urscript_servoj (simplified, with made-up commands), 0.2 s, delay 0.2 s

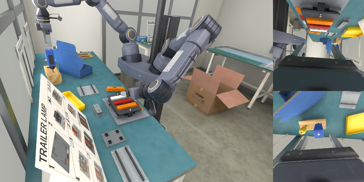R joints 12 40 2 56 -21 80 1, 581 -373 263, 0 0 -100, 15 99 0, 75. L joints 39 49 20 80 13 83 -132, 445 243 158, -26 -83 -50, 95 -31 1, 90. Torso joints 561. Base. Camera 912 661 525, -66 -56 -50, -68 72 10
right: servoj([0.2057, 0.6975, 0.0265, 0.9842, -0.3671, 1.4006, 0.0186])
right: rq_move(81)
left: servoj([0.6876, 0.8532, 0.3489, 1.4019, 0.2251, 1.4567, -2.3004])
left: rq_move(46)
set_torso([0.561])
set_base([0.000, 0.000, 0.0000])

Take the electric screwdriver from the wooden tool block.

right: servoj([0.2154, 0.7072, 0.0238, 1.0122, -0.3673, 1.3621, 0.0207])
left: servoj([0.6871, 0.8536, 0.3489, 1.4015, 0.2251, 1.4568, -2.2995])
set_base([0.000, 0.000, 0.0002])
